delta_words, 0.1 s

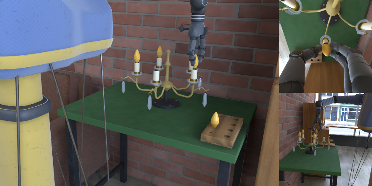R 264 259 1285, 2 100 4, 52 -4 85, 21, tips 0 -21 176, 15 22 177, -15 23 177. Base. Camera 520, 1 32 95, 100 -2 0

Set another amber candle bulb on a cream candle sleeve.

R down 1 ccw 1 close 14t500501500i500499500m500499500 B500500500
